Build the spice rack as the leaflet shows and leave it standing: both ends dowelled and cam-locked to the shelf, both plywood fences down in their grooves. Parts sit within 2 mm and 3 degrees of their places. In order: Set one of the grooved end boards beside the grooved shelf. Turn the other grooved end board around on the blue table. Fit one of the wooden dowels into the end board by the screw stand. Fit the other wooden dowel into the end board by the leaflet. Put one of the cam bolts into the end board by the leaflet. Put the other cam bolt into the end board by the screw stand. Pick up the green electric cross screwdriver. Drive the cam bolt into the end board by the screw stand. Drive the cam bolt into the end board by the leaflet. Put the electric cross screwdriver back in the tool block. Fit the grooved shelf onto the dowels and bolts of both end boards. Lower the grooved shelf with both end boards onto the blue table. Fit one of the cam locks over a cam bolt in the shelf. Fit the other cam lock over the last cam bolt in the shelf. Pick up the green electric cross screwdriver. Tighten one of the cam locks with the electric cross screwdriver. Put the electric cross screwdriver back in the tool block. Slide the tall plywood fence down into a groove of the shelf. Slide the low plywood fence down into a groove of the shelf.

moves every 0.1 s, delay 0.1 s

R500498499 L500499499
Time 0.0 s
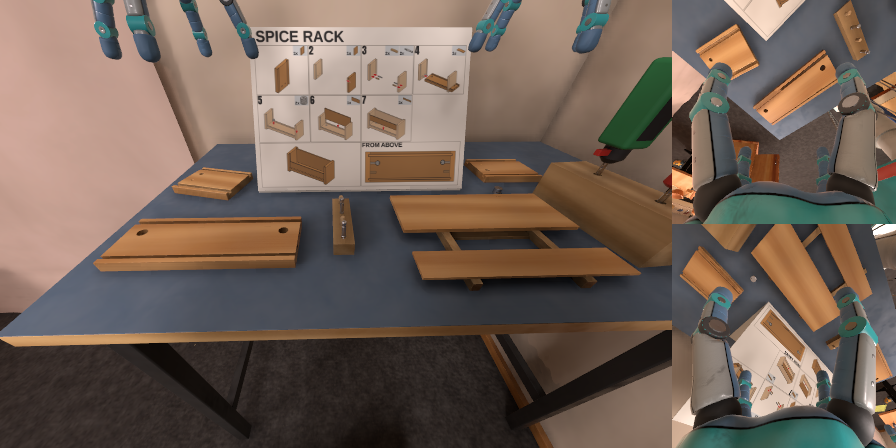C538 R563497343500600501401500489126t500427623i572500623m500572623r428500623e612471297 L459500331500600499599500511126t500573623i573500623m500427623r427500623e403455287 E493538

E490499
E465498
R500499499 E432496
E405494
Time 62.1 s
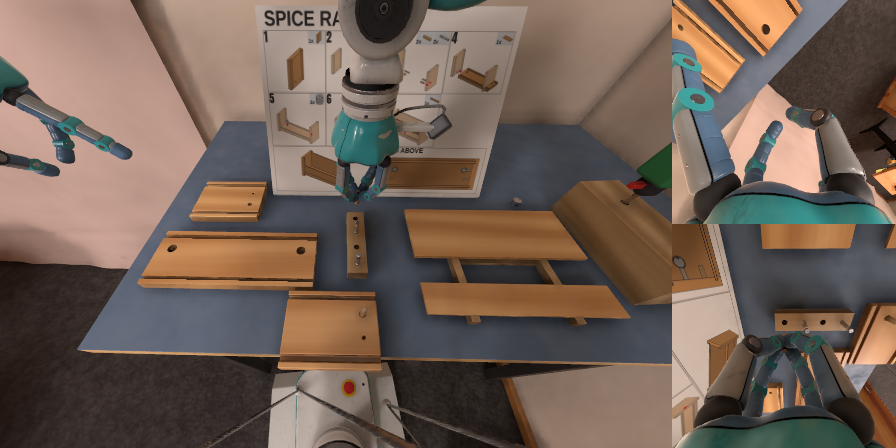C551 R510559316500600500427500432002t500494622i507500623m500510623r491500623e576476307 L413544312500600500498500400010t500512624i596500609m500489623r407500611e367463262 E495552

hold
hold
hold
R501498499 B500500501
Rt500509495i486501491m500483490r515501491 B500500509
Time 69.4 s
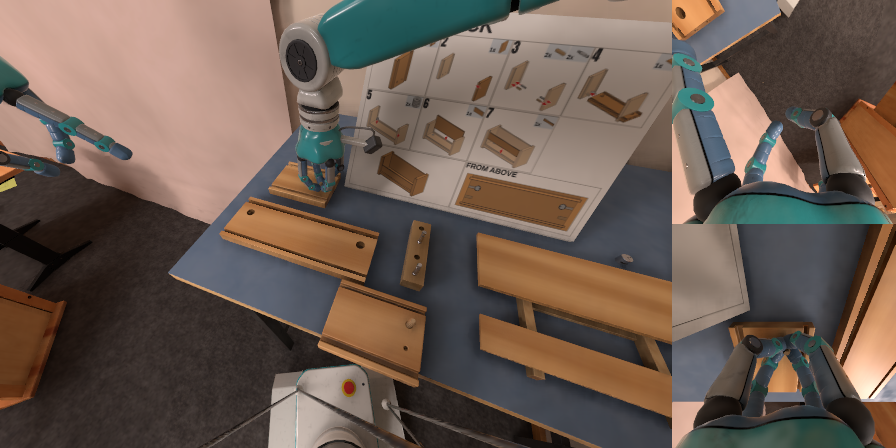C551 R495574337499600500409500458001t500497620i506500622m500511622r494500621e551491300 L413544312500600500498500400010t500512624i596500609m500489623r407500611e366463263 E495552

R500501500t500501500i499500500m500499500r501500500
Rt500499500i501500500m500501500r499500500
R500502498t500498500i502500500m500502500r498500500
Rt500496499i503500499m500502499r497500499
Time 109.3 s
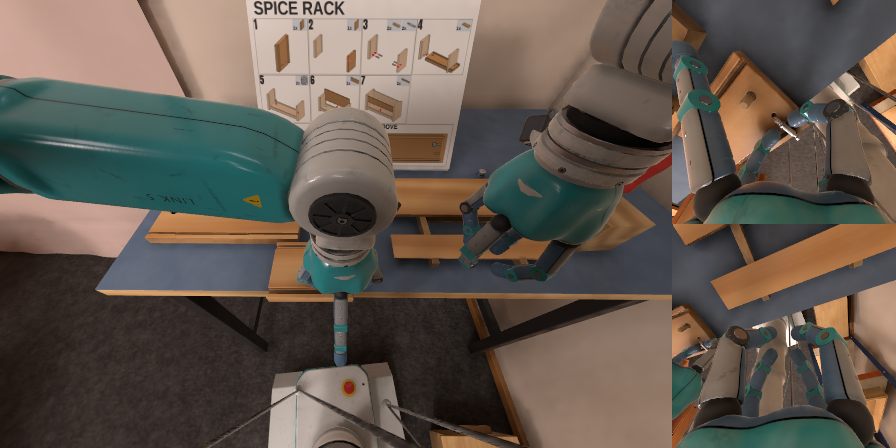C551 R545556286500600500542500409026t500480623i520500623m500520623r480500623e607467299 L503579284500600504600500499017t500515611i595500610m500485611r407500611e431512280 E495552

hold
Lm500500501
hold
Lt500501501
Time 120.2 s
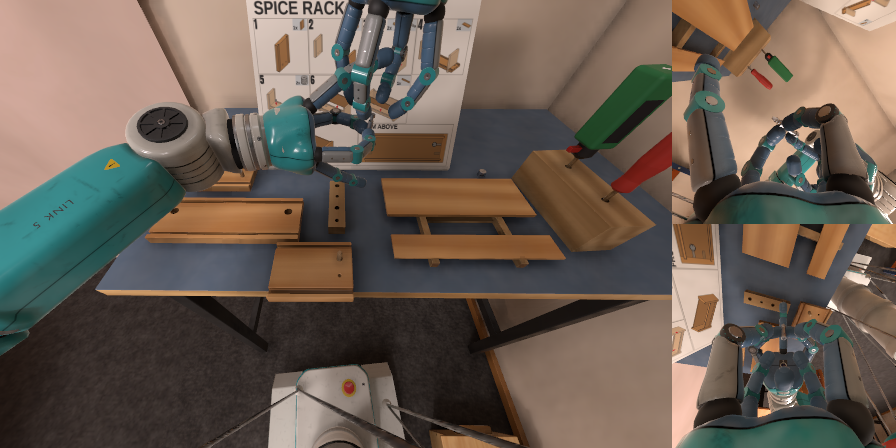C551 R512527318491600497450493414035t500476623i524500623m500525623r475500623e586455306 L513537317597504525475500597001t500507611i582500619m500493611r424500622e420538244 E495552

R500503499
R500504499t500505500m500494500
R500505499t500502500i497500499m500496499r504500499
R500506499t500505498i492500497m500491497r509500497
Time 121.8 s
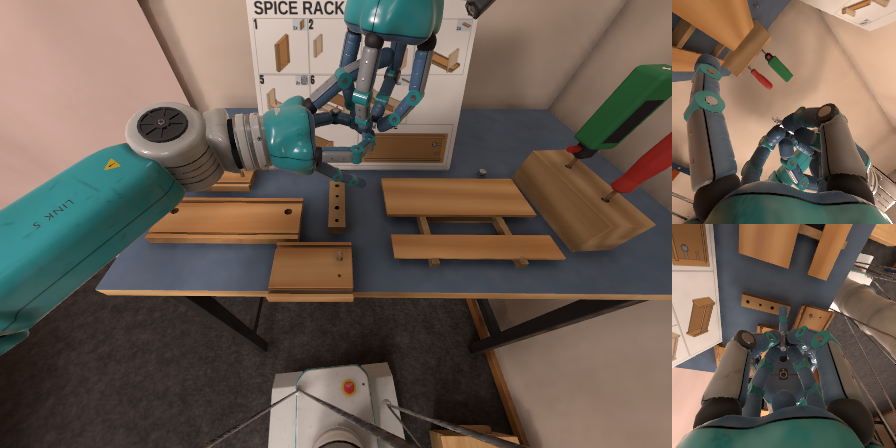C551 R512531318491600497449493414013t500487623i514500623m500514623r486500623e585458307 L513537317597504525475500597001t500507611i582500619m500493611r424500622e420538244 E495552

Rt500505500i495500500m500495500r504500500
Rt500505500i495500500m500495500r505500500
Ri495500500m500495500r505500500
Rt500499500i494500500m500498500r505500500
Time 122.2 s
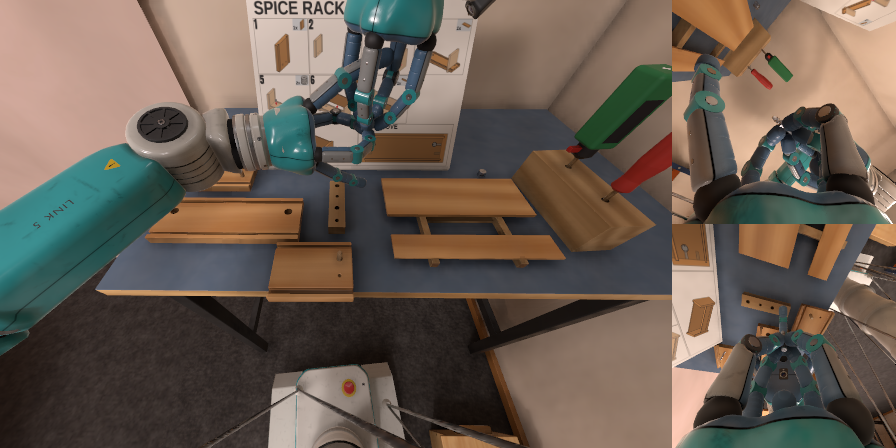C551 R512531318491600497449493414004t500492624i509500624m500509624r490500623e585458307 L513537317597504525475500597001t500507611i582500619m500493611r424500622e420538244 E495552

Rt500502499i497500499m500497499r502500499
Rt500507496i491500494m500490494r508500495
Rt500513493i485500490m500484490r515500490
Rt500514491i482500487m500481487r519500487
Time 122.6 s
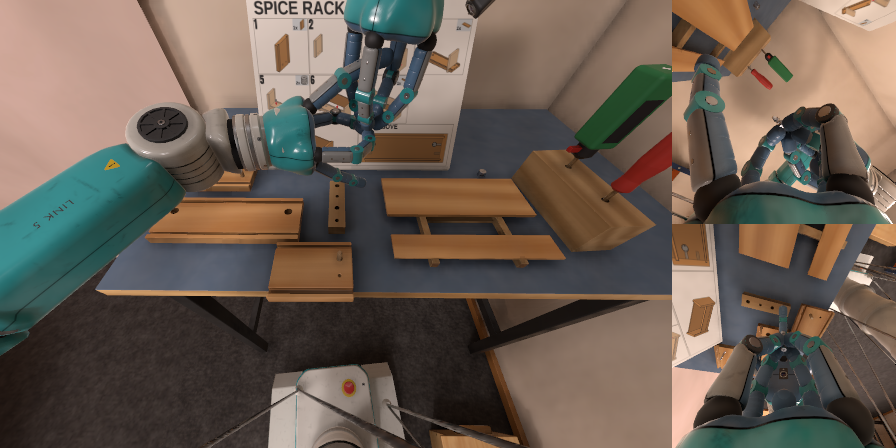C551 R512531318491600497449493414002t500493623i507500623m500508624r491500623e585458307 L513537317597504525475500597001t500507611i582500619m500493611r424500622e420538244 E495552

Rt500513492r518500488
Ri483500489m500482488r517500489
hold
hold
Lt500499499m500502498
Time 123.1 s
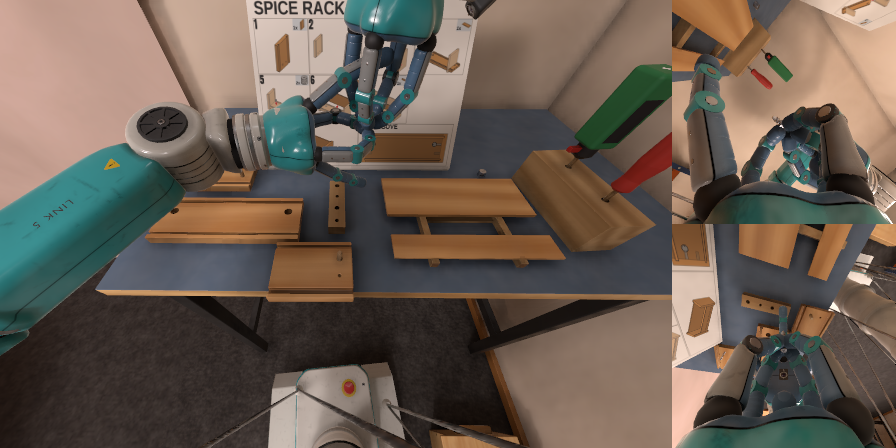C551 R512531318491600497449493414001t500494623i506500623m500508623r492500623e585458307 L513537317597504525475500597001t500507611i582500619m500493611r424500622e420538244 E495552

Lt500501500m500501500
Lt500502500m500498500
Lt500503500m500497500
Lt500504500m500495500
Lt500508500i504500498m500492500r494500497
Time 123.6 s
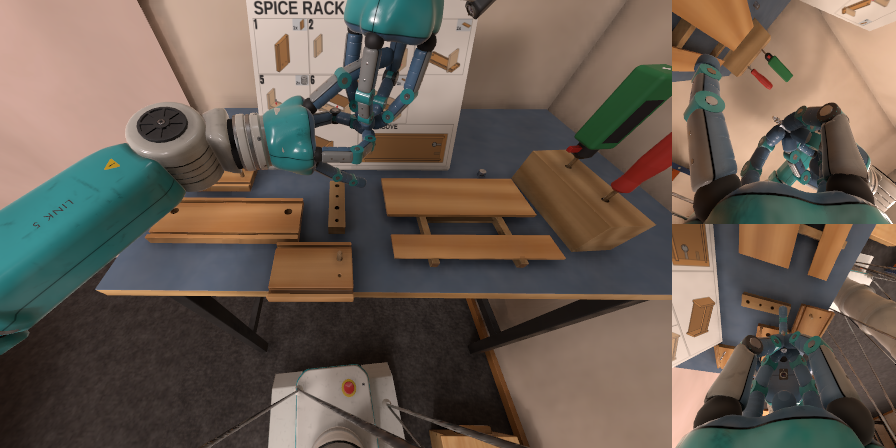C551 R512531318491600497449493414001t500494623i506500623m500508623r492500623e585458307 L513537317597504525475500597004t500509611i582500619m500491611r424500622e420538244 E495552

Lt500509500i509500494m500490500r487500493
Li509500493r484500490
Li505500496
Li504500497r491500493
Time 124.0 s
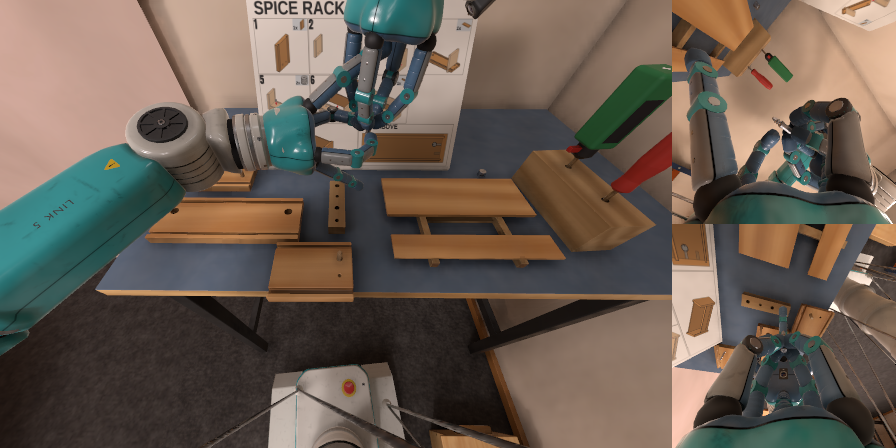C551 R512531318491600497449493414001t500494623i506500623m500508623r492500623e585458307 L513537317597505525475500597022t500518611i589500615m500483611r414500617e420538244 E495552

R500499499 Lr495500496
Lr494500495
Li503500497r493500494
Li503500497r491500493
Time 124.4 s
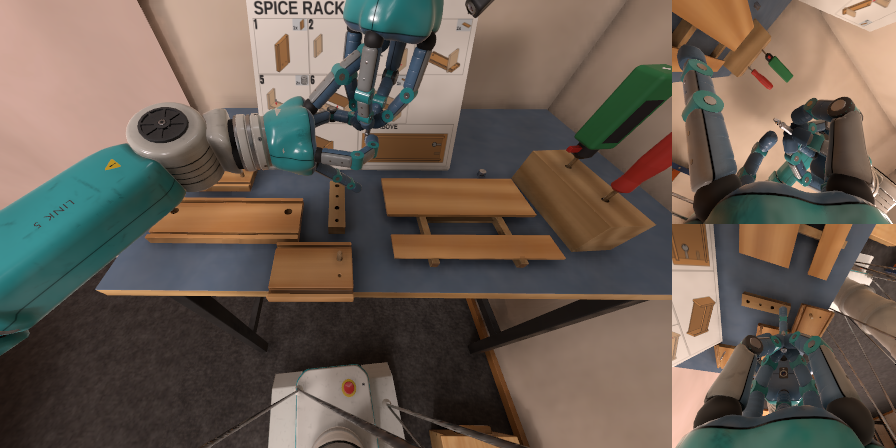C551 R512531318491600497449493414001t500494623i506500623m500508623r492500623e585458307 L513537317597505525475500597026t500519611i592500612m500480611r411500614e420538244 E495552

Li503500497r490500492
Li505500496r490500492
Lr490500491
L497497498r489500490
L491497497r488500489
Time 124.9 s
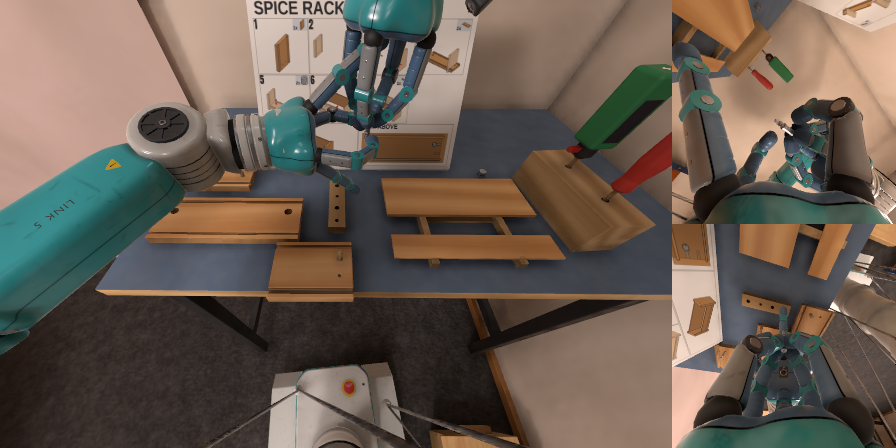C551 R512531318491600498449493414001t500494623i506500623m500508623r492500623e585458307 L513537317597505525475500597026t500519611i594500610m500480611r409500613e420538245 E495552

L483497495
Ri484500490m499482488r518500488 L476496493r487500488
Rm499482488 L467495490r487500486
Rm499482488 L456496487r488500487
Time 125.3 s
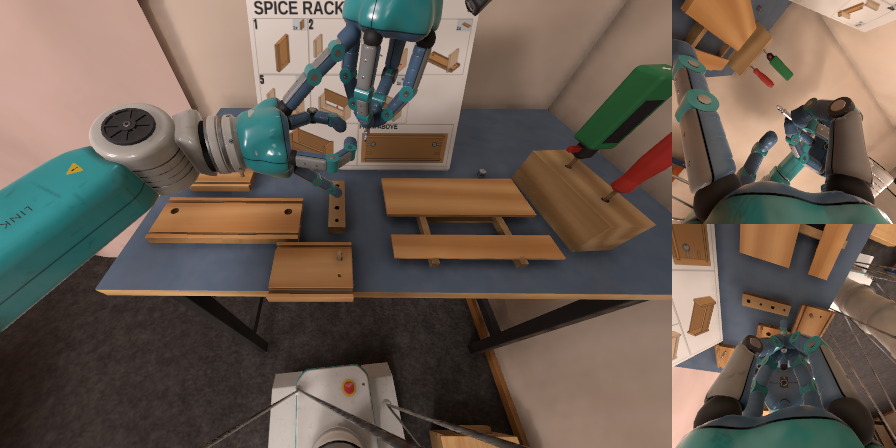C551 R512531318491600497449493414001t500494623i506500623m500508623r492500623e585458307 L505536315597505525475500597026t500519611i596500609m500480611r402500607e415538242 E495552

Rm499482488 L456498487r500500501
Rm499482488 L464498489r505500506e482499481
Rm499482488 L479498493r506500506
Rm498482488 L492498497
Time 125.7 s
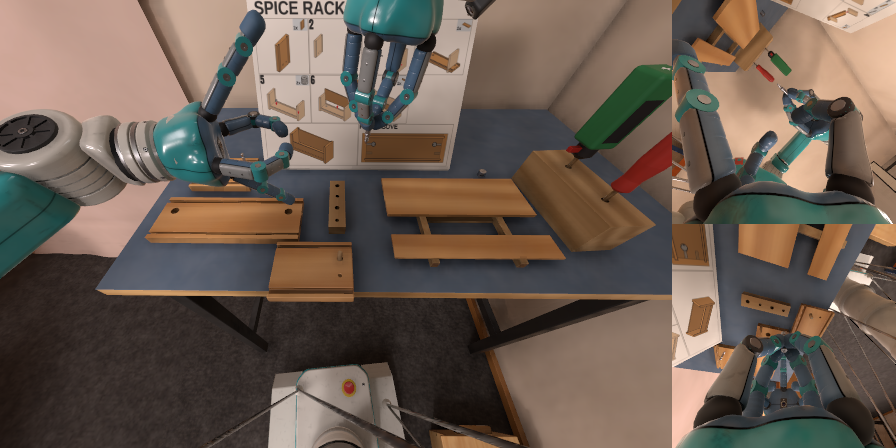C551 R512531318491600497449493414001t500494623i506500623m500508623r492500623e585458307 L487536310597505525475500597026t500519611i596500609m500480611r400500605e404537233 E495552

Rm498482488 Lr503500503
Rm498482488 L500499499
Rm498482488 L500499499r501500501
Rm498482488 Lt500502502m500498502
Rm498482488 Lt500513510m500487510
Rm498482488 Lt500530514m500468515
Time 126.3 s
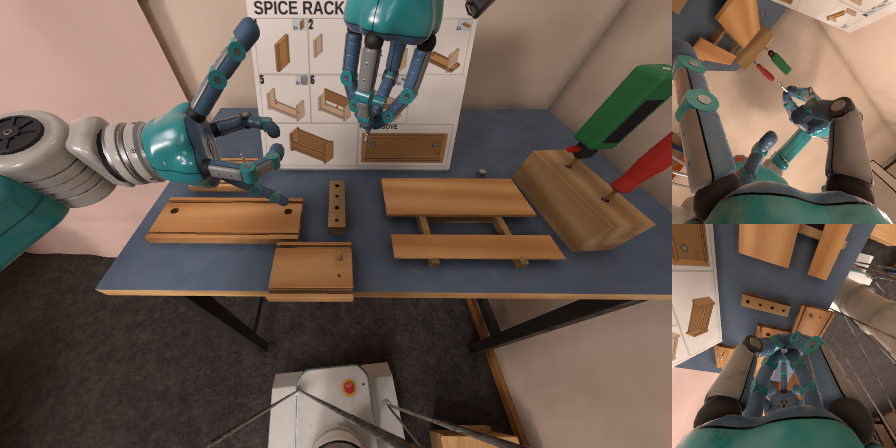C551 R512531318491600497449493414001t500494623i506500623m500508623r492500623e585458307 L486535310597504525475500597026t500520611i596500609m500480611r404500609e403537232 E495552

Rm498482488 Lt500544511m500456511
Rt499512493m498482488 Lt500540503m500460503
Rt499512493m498482488 Lt500526498m500473497
Rt499512493m498482488 Lm500487497
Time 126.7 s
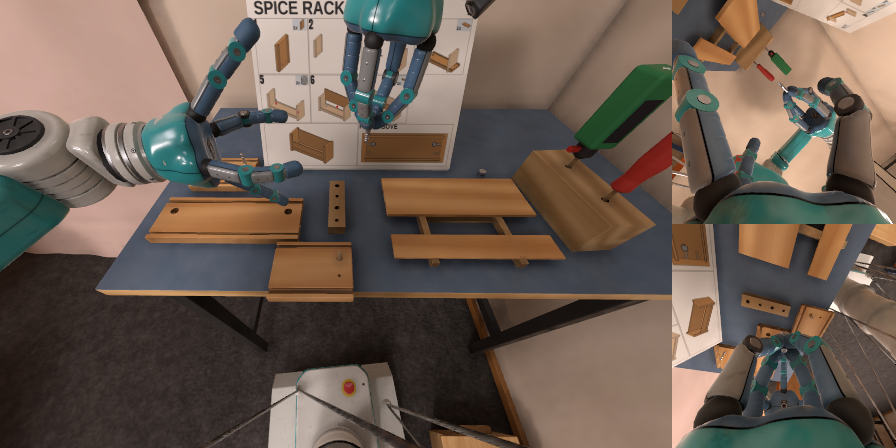C551 R512531318491600497449493414001t500494623i506500623m500508623r492500623e585458307 L486536310597504525475500597107t500561626i596500609m500440626r404500609e403537232 E495552

Rt499512493m498482488
Rt500511493i485500490
Lt500501500
Rt499512493i484500490m498482489 L498501498504502502500t500490500m500509500
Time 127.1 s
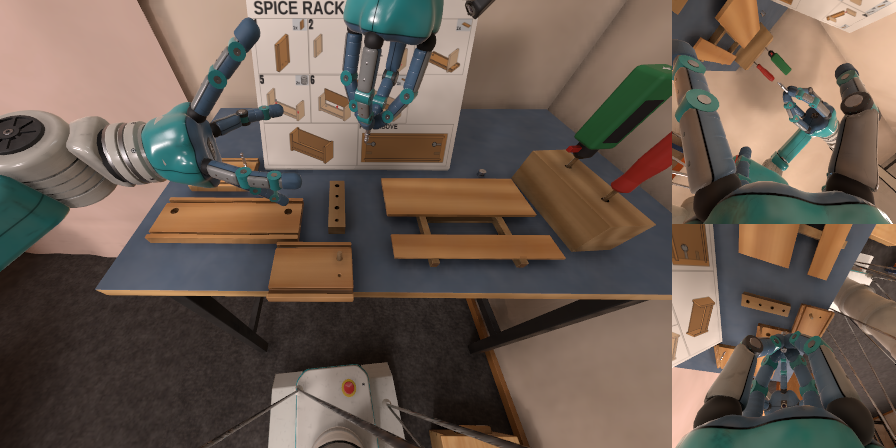C551 R512531318491600497449493414001t500493623i506500623m500507623r492500623e585458307 L486536310597504525475500597126t500572623i596500609m500428623r404500609e403537232 E495552

Rt499512493m498482489 L496505496510507506500t500487500m500512500
Rt499512493m498482489 L493508494515511511500t500488500m500512500
Rt499512493m498482488 L492509492519514513500t500492500m500511500
Rt499512493m498482488 L491511491521515514500t500494500m500511500
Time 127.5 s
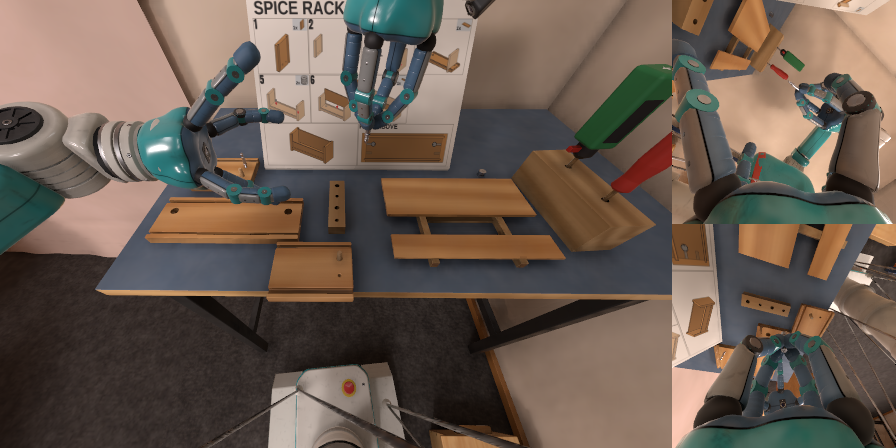C551 R512531318491600497449493414001t500494623i506500623m500508623r492500623e585458307 L484539308598512514488481597107t500560623i596500609m500440623r404500609e401536235 E495552

Rt499512493m498481488 L491511491521516515500t500495500m500511500
Rt499512493m498482488 L491511491521516515500t500495500m500511500
Rt499512493m498482488 L492511491521515515500t500494500m500511500
Rt499512493m498482488 L492511490521516515500t500493500m500512500
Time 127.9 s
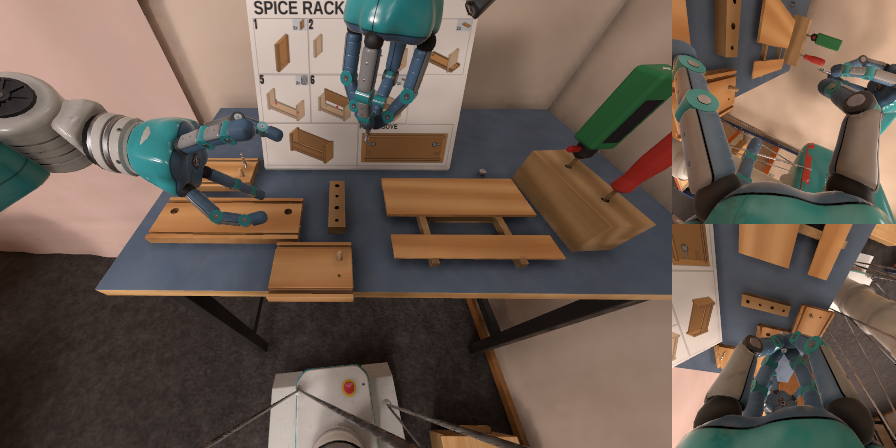C551 R512531318491600497449493414001t500493623i506500623m500508623r492500623e585458307 L480545304595531498518451586088t500553623i596500609m500452623r404500609e395531241 E495552

Rt499512493m498482488 L492511490521516515500t500492500m500512500
R498505493500502499500t499512493m498482488e494499501 L492511490521515514500t500492500m500512500
R493516482501504498500t499512493m498482488 L492511490521516514500t500492500m500512500
R489526472501507497500t499512493i484499490m498482489 L492511490521516515500t500490500m500513500
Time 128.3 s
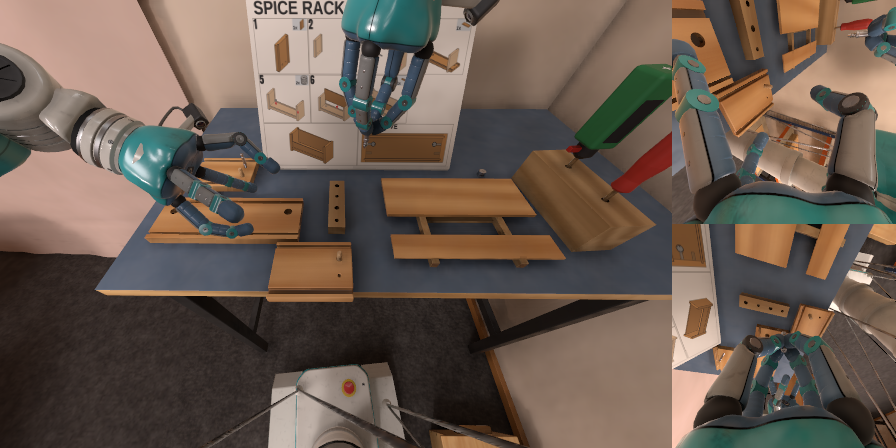C551 R511533316492600498447494415001t500493623i506500623m500507623r492500623e584458307 L476551300584553491548434558065t500544623i596500609m500465623r404500609e390526245 E495552

R487534465500509497500t499512493i484499490m498482489 L492511490521515515500t500488500m500513500
R487538462501510497500t499512493i484499490m498482488r518499488 L492511490521515514500t500488500m500513500e493494500
R487538461501511496500t499512493i484499490m498482488r518499488 L493511490521515514500t500487500m500513500
R487536464501510496500t499512493i484499490m498482488r518499488 L494510491519514513500t500487500m500507500
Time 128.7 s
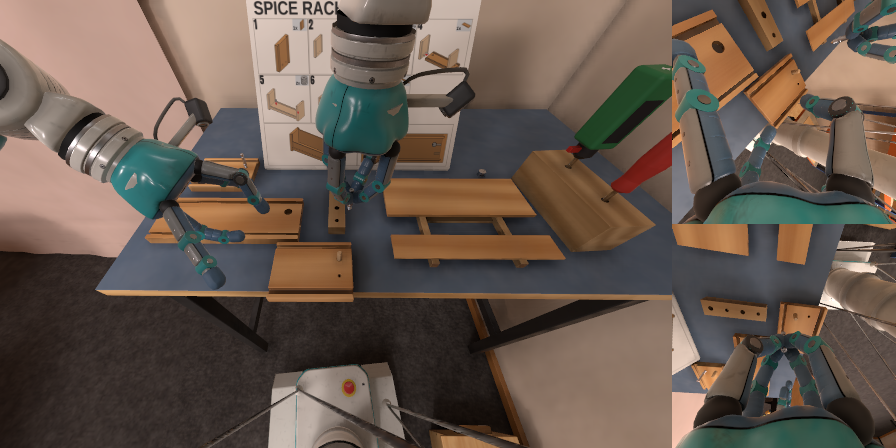C551 R505549301496600500436497423001t500494623i506500623m500508623r492500623e575466308 L472557296568573493572434522038t500530624i596500609m500480624r404500609e387523247 E495552

R490534470501508497500t499512493i484499490m498482488r518499488 L495507493515511510500t500487499m500507499
R493527479500505498500t499512493i484499490m497482488r518499488 L497504495509506506500t500487499
R497517490t499512493i484499490m497482489r518499488 L499501498503502503500t500492496i499500500m500516493r501500501
R500508497500501500500t499512493i484499490m497482489r518499488 Lt500498500i501500499m500502500r499500500
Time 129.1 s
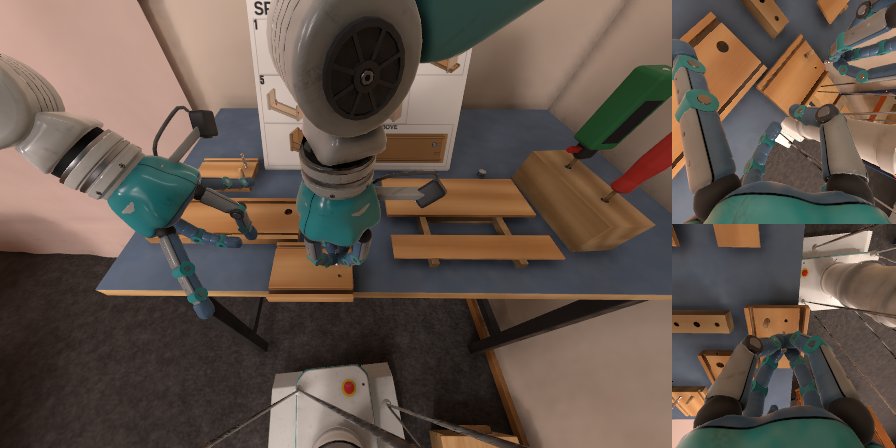C551 R501563290501600500429500430001t500493623i506500623m500507623r492500623e564478306 L470561293558582500582442499014t500515623i596500609m500487623r404500609e384521246 E495552

R501502500t499512493i484499490m497482489r518499488 L500499499500500500500t500495498i500500499m500508496r501500500
Rt499512493i484499490m497482488r518499488 Lt500485492i499500500m500518487r503500503
Rt499512493i484499490m497482488r518499488 Lt500499501i502500498m500497501r500500499
Rt499512493i484499490m497482488r518499488 Lt500495498i502500498m500507496r499500499
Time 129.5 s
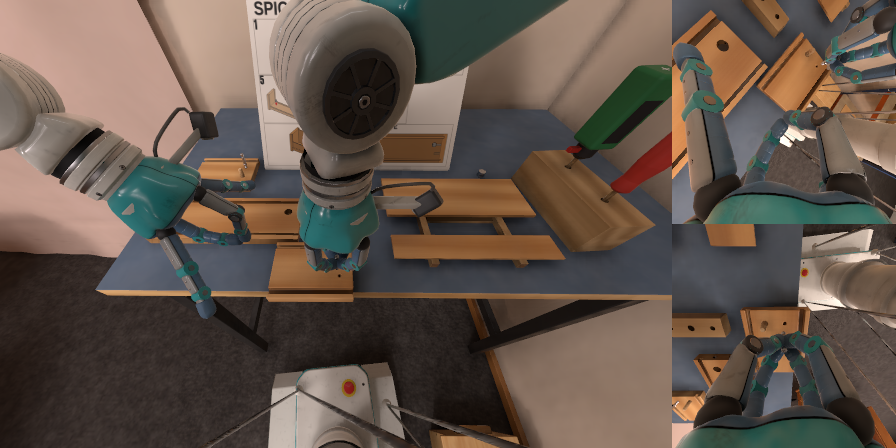C551 R501565290501600500428500430001t500494623i506500623m500508623r492500623e564480306 L470561293557582500582443499000t500507619i592500612m500499618r407500611e384521247 E495552

Rt499512493i484499490m497482488r518499488 Lt500504503m500490505r497500497
Rt499512493i484499490m497482489r518499488 Lr498500498
Rt499512493i484499490m497482489r518499488
Rt499512493i484499490m497482489r518499488
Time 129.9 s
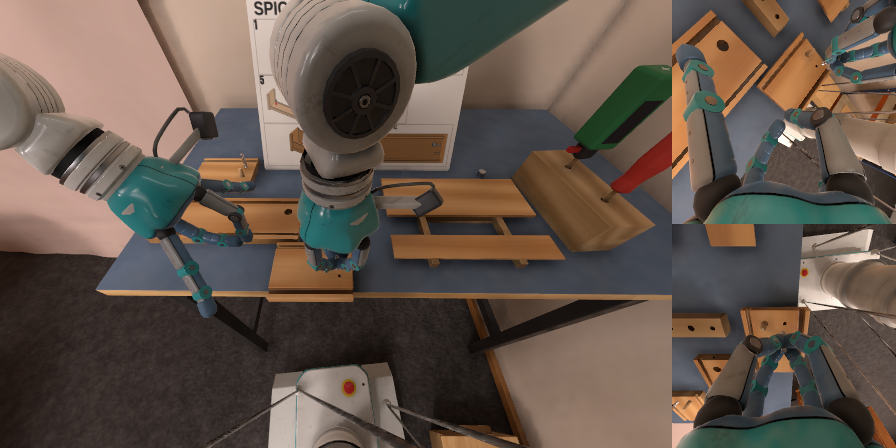C551 R501565290501600500428500430001t500493623i506500623m500508623r492500623e564480306 L470561293558582500582442499006t500511622i592500612m500491622r407500612e384521247 E495552

R501501499t499512493i484499490m497482488r518499488 Lm500498501r498500498
R502505498t499512493i484499490m497482488r518499488
R503507498500499501500t499512493i484499490m497482488r518499488
R502506499t499512493i484499490m497482489r518499488 Lr496500496
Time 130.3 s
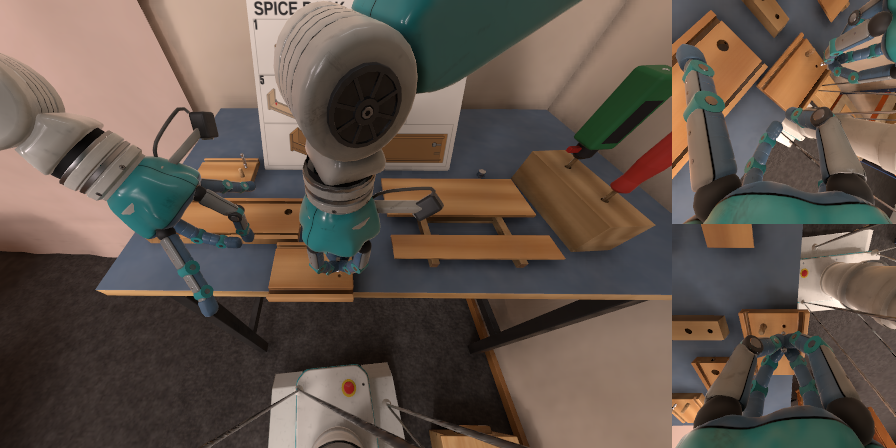C551 R502567289500600500428500430001t500494623i506500623m500508623r492500623e564480306 L470561293558582500582442499010t500512623i592500612m500489623r408500612e384521246 E495552

R501503500t499512493i484499490m497482489r518499488
R500501499t499512493i484499490m497482489r518499488
Rt499512493i484499490m497482488r518499488
Rt499512493i484499490m497482488r518499488
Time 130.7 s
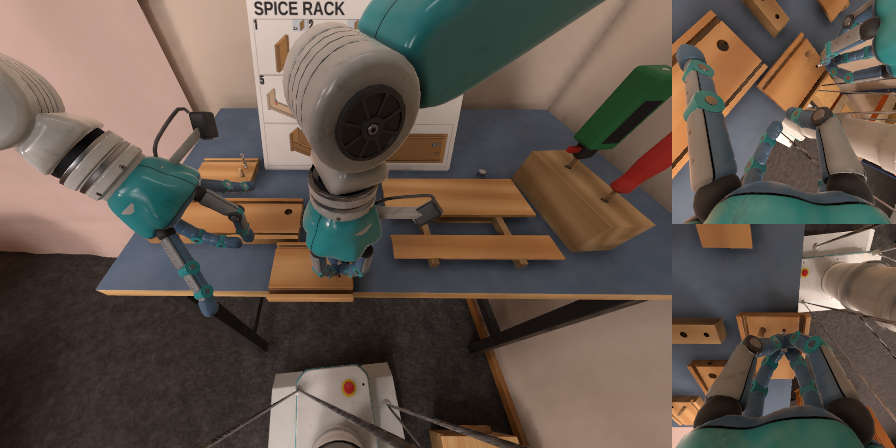C551 R502568289500600500429500430001t500494623i506500623m500508623r492500623e565482306 L470561293558582500582442499010t500512623i592500612m500489623r408500612e384521247 E495552

Rt499512493i484499490m497482488r518499488
Rt499512493m497482489r518499488
Rt499512493m497482489r518499488
Rt499512493m497482489r518499488
Rt499512493m497482489r518499488
Rt499512493i485499491m497482489r518499488
R500501500500501500500t499512493i485499491m497482489r519499488
R500502500t499512493m497482489r519499488
Rt499512493i484499490m497482488r518499488
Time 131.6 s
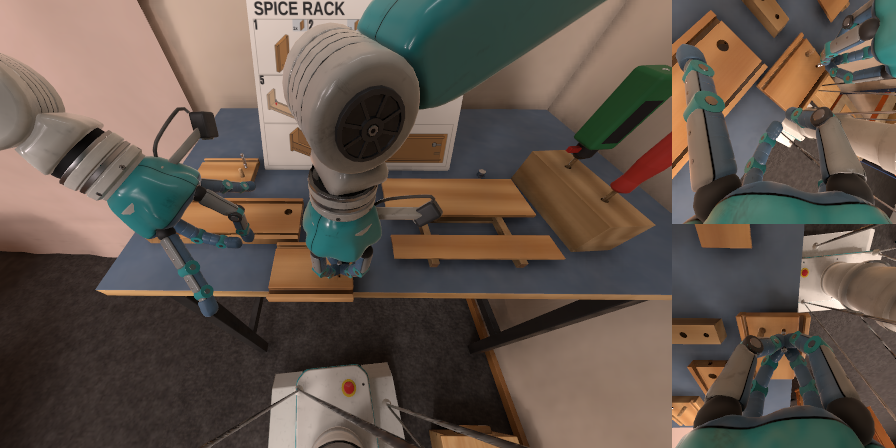C551 R502569289500600500428500430001t500494623i507500623m500508623r492500623e565482305 L470561293558582500582442499010t500512623i592500612m500489623r408500612e384521247 E495552

R500500499t499512493i484499490m497482488r518499488
R500501499t499512493i484499490m497482488r518499488
Rt499512493m497482489r518499488
R500500499t499512493m497482489r518499488
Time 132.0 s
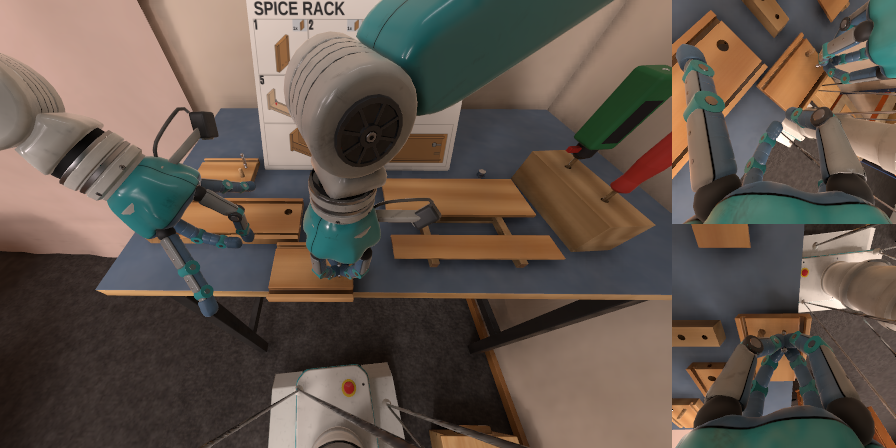C551 R502570289500600500428500430001t500494623i507500623m500508623r492500623e565483305 L470561293558582500582442499010t500512623i592500612m500489623r408500612e384521247 E495552

R500500499t499512493m497482489r518499488
R500501500t499512492i484499490m497482488
Rt499512493i484499491m497482489r518499488
Rt499512493i484499490m497482488r518499488
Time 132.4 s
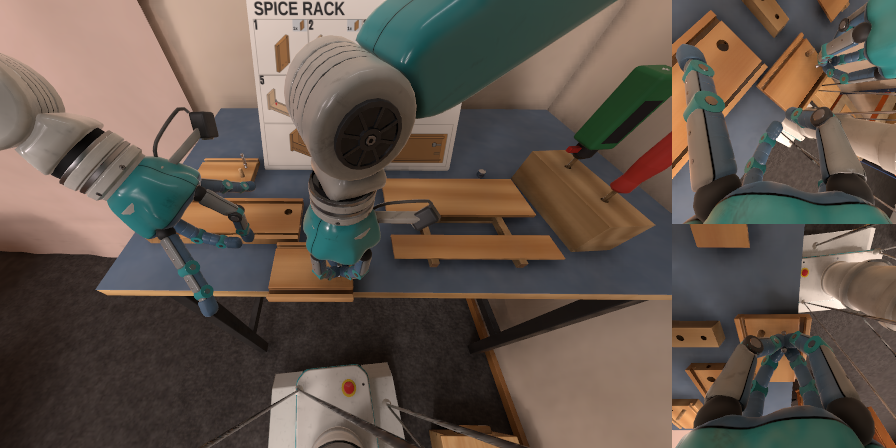C551 R502570289500600500428500430001t500494623i507500623m500508623r492500622e565483305 L470561293558582500582442499010t500512623i592500612m500489623r408500612e384521247 E495552

Rt499512493i484499490m497482488r518499488
Rt499512493i484499490m497482488r518499488
R501500499t499512493i485499490m497482489r518499488
Rt499512493i485499490m497482489r518499488
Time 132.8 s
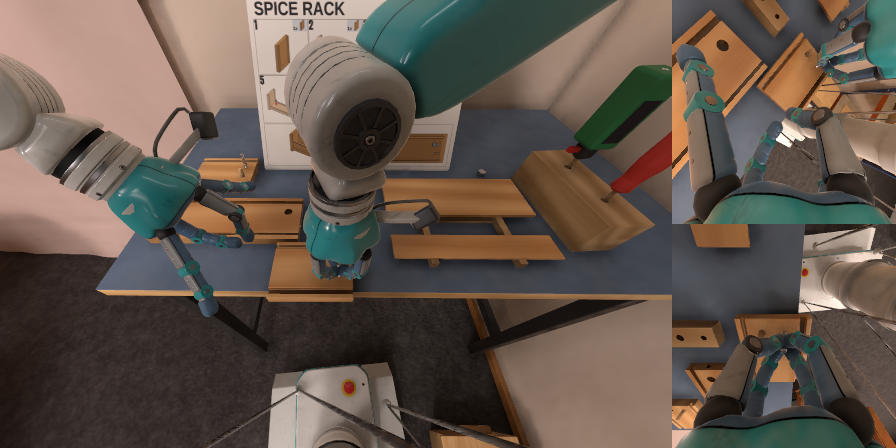C551 R502570289500600500428500430001t500494623i506500623m500508623r492500622e565483305 L470561293558582500582442499010t500512623i592500612m500489623r408500612e384521247 E495552

Rt499512493i485499490m497482489r518499488
R500499500t500506497i492500496m498490495r510500495
Rt500499500i500500501m500499500r501500500
Rt500498500i501500500m500501500r499500500
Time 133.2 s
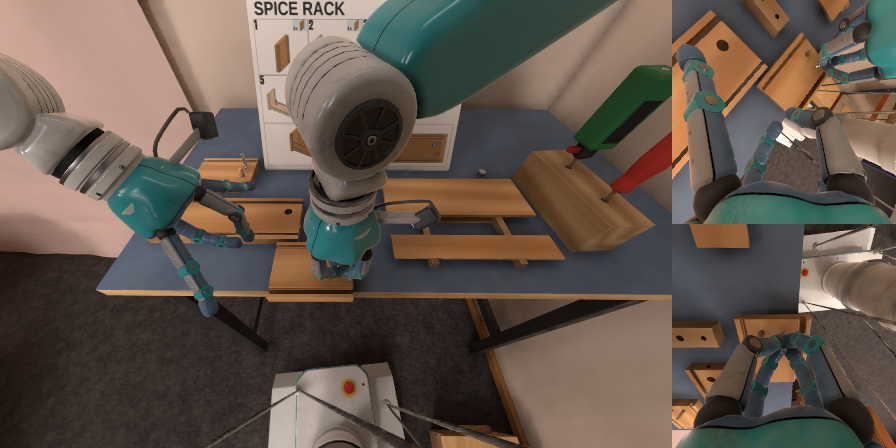C551 R502570289500600500428500430001t500493623i507500623m500508623r492500623e565483305 L470561293558582500582442499010t500512623i592500612m500489623r408500612e384521247 E495552

R500500499500501500500t500497500i502500500m500503500r497500500
Rt500497499i503500499m500504499r496500499
Rt500492499i509500499m500508499r492500499
Rt500493500m500507500r492500500
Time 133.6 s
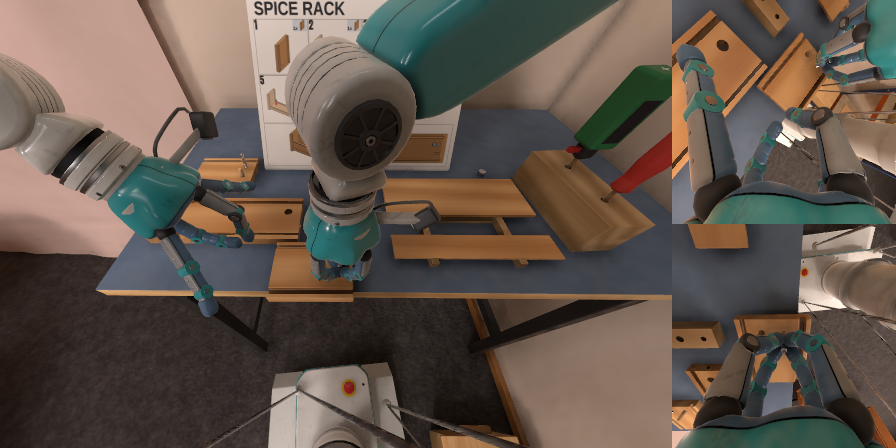C551 R502570289500600500428500431007t500490623i509500623m500510623r489500623e565483305 L470561293558582500582442499010t500512623i592500612m500489623r408500612e384521247 E495552

Ri507500500r495500500
Rr498500501
R501489500t500492500i509500501m500508500r492500501
R502472500501499500500t500484500i516500501m500516500r484500501
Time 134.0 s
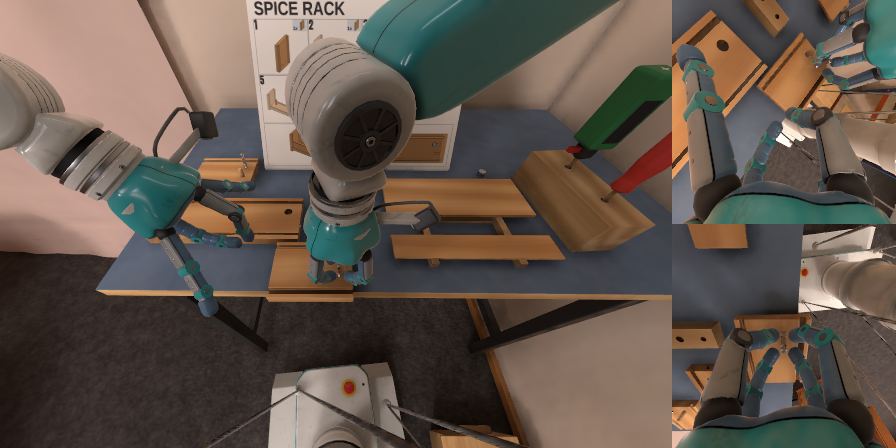C551 R502570289500600500428500431020t500484623i517500623m500517623r483500623e565483305 L470561293558582500582442499010t500512623i592500612m500489623r408500612e384521247 E495552

R511462503501506500500t500482500i518500500m500518500r482500500
R526462509500518499500i513500500
R539466515500527498500
R546471517500531498500r497500500
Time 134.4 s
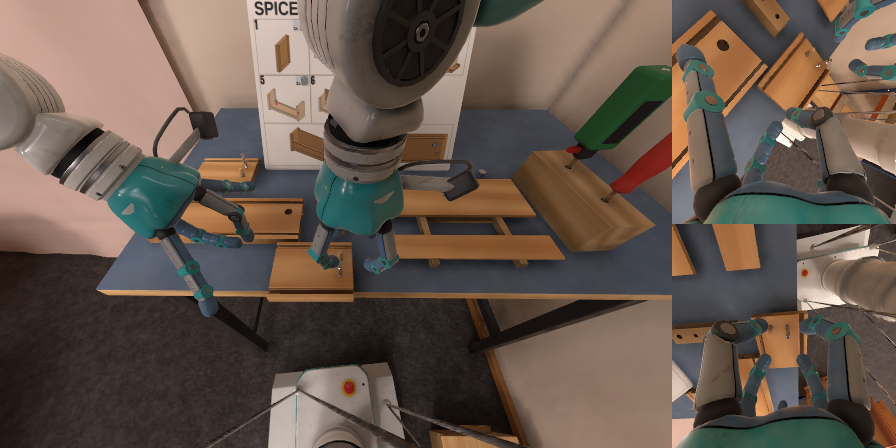C551 R508556291500600501420500440053t500466623i533500623m500533623r467500623e573474307 L470561293558582500582442499010t500512623i592500612m500489623r408500612e384521247 E495552

R549472518500533498500
R548472518500533497500e549474490
R548472519500533498500
R547472522500532498500
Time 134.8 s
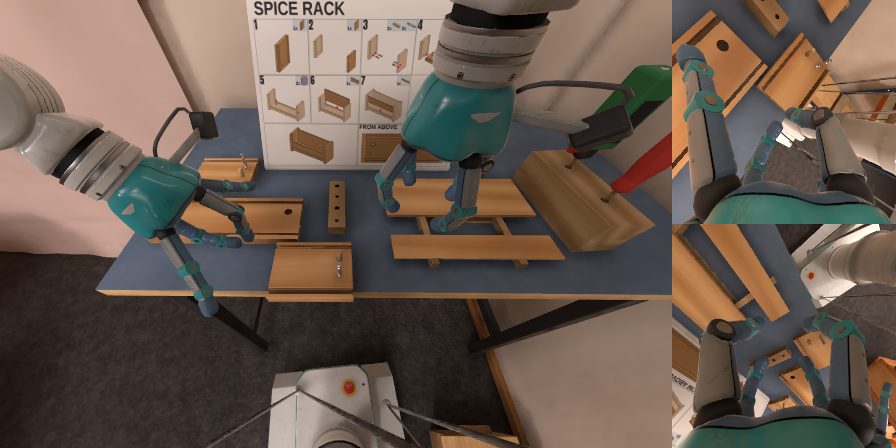C551 R529544299503600500401503486058t500464623i535500623m500536623r464500623e594464304 L470561293558582500582442499010t500512623i592500612m500489623r408500612e384521246 E495552

R548472525500532499500
R547472527501532500500
R546471529501532500500
R546471530500531499500
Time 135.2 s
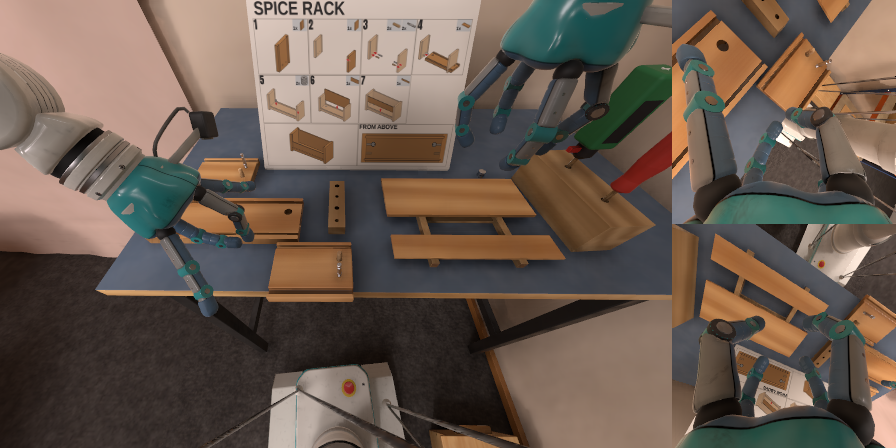C551 R550532310503600499406503535058t500464623i535500623m500536623r464500623e615454294 L470561293558582500582442499010t500512623i592500612m500489623r408500612e384521247 E495552

R547473529500531500500
R549477527501531500500e523487475
R553481525501531500500e520489476
R554487521501530500500e518493477
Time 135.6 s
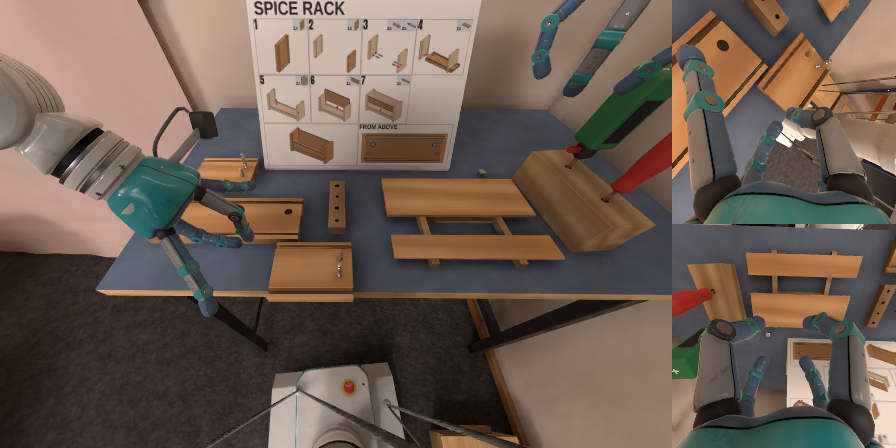C551 R571520323502600498433503574058t500464623i535500623m500536623r464500623e627447282 L470561293558582500582442499010t500512623i592500612m500489623r408500612e384521246 E495552

R557490520502530500500e517496477
R558492519502529500500e514498480
R550494516502525500500e510499485
R538495512501520500500
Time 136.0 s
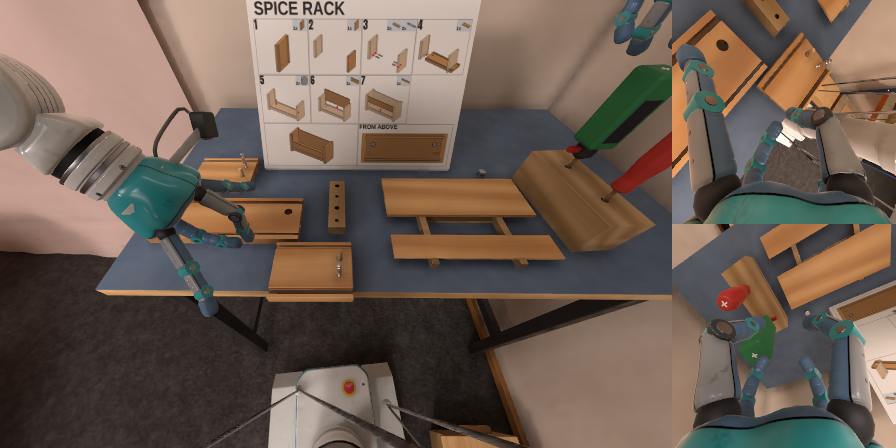C551 R596516332500600499473501596058t500464623i535500623m500536623r464500623e634445273 L470561293558582500582442499010t500512623i592500612m500489623r408500612e384521247 E495552

R523496508501512500500
R511497504501505500500
R504498501500502500500
hold
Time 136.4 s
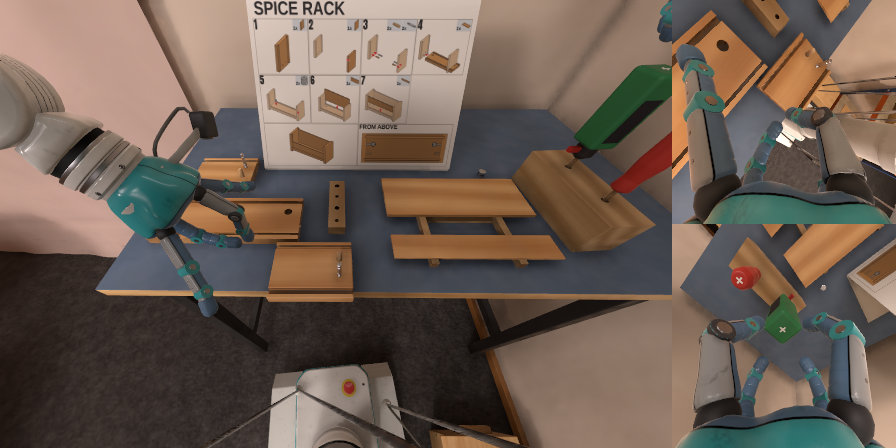C551 R608515336500600501493499600058t500464623i535500623m500536623r464500623e636445270 L470561293558582500582442499010t500512623i592500612m500489623r408500612e384521247 E495552

hold
hold
hold
hold
R500509499
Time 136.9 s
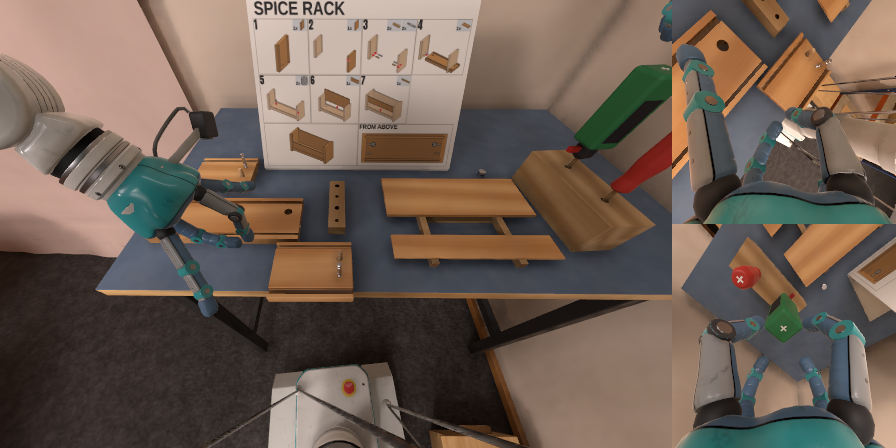C551 R608515336500600500494500600058t500464623i535500623m500536623r464500623e636445270 L470561293558582500582442499010t500512623i592500612m500489623r408500612e384521247 E495552

R500520499500501500500
R500530500
R500536500
R500540499
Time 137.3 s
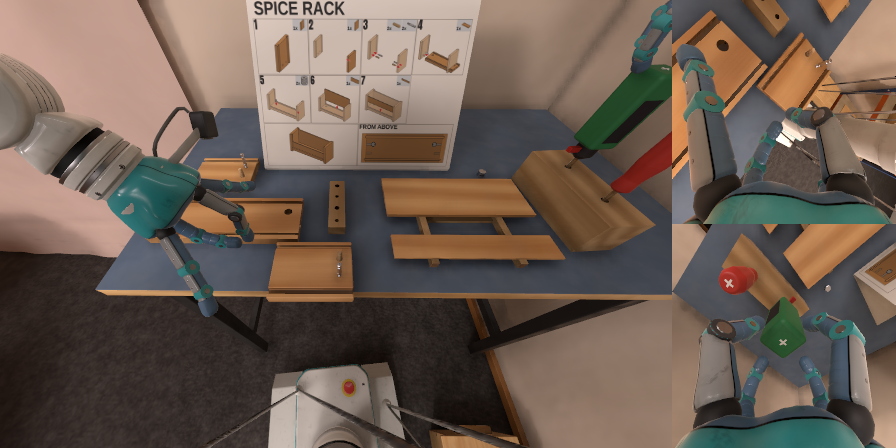C551 R608525336500600500495500600058t500464623i535500623m500536623r464500623e635449272 L470561293558582500582442499010t500512623i592500612m500489623r408500612e384521247 E495552

R501540499e496515509
R500533499
R500523500
R500511499
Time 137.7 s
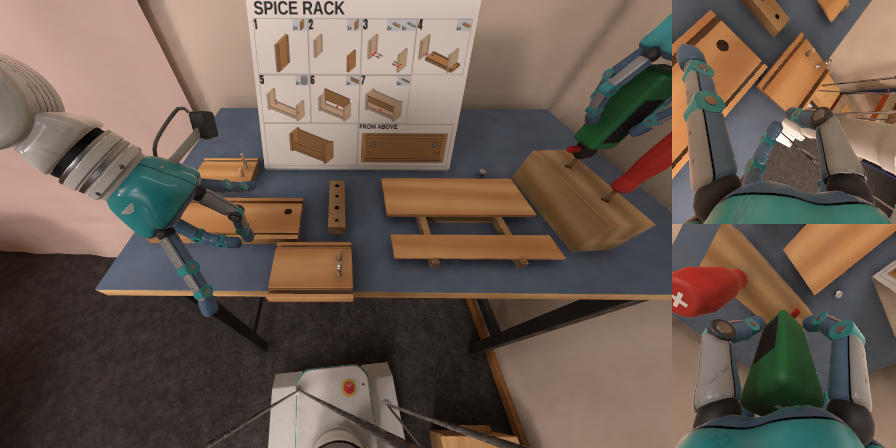C551 R608541336500600500494500600058t500464623i535500623m500536623r464500623e634455275 L470561293558582500582442499010t500512623i592500612m500489623r408500612e384521246 E495552

hold
hold
hold
Rt500504500i496500500m500496500r504500500
Rt500505500i495500500m500495500r505500500
